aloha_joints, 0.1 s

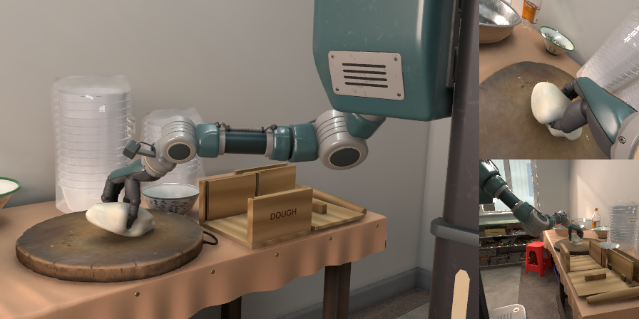R joints 40 14 -59 81 10 -57 58, 619 66 73, 12 17 -98, 99 9 14, 37, tips 13 17 125, 20 67 125, 4 71 126, -12 86 122, -28 72 109. Torso joints 697. Base. Camera -353 757 446, 66 -72 -21, -73 -68 2
[0.695, 0.251, -1.033, 1.416, 0.169, -0.995, 1.004, 0.38, 0.013, 0.017, 0.125, 0.020, 0.067, 0.125, 0.004, 0.071, 0.126, -0.012, 0.086, 0.122, -0.028, 0.072, 0.109, 0.697, 0.000, 0.000, 0.000]

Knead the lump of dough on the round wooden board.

[0.654, 0.231, -0.968, 1.413, 0.159, -1.028, 1.112, 0.03, 0.016, 0.034, 0.121, 0.020, 0.059, 0.123, 0.004, 0.064, 0.124, -0.013, 0.080, 0.122, -0.028, 0.070, 0.109, 0.697, 0.000, 0.000, -0.001]
